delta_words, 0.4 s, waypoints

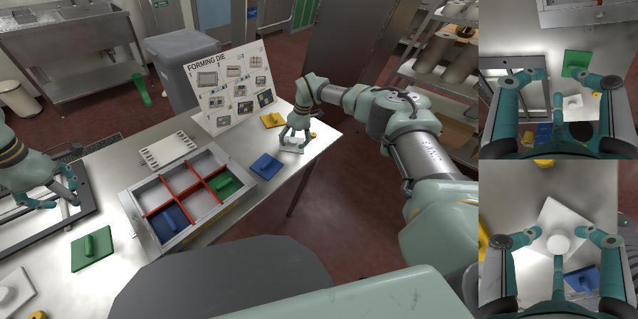R 223 564 575, 0 100 0, -21 -1 -98, 60, tips 0 -38 146, 33 19 147, -33 19 147. L -426 422 234, 0 100 0, 91 0 -41, 47, tips 0 32 146, 27 -16 146, -27 -16 146. Base. Head -12 50. Camera 591, 0 77 64, 100 0 0

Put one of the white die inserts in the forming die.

R down 1 tipaway 0 close 11t500508500i492495500m507495500 L up 1 near 1 close 1t500500500i500500500m500500500 B500500500 E500500
